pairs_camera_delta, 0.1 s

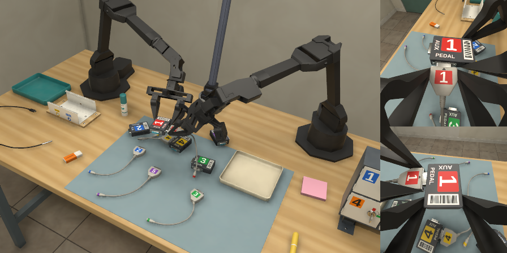R -86 -17 1112, -21 97 -8, -97 -20 16, 49. L -51 10 1069, -70 47 54, 26 -53 81, 39. Camera 828, 4 -78 -62

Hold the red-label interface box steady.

R: position x=+1 y=+0 z=+0 rotation rx=+0.0 ry=-0.2 rz=-0.2 grip=-10 | L: position x=+1 y=+0 z=+0 rotation rx=-0.4 ry=+1.0 rz=+0.5 grip=-10
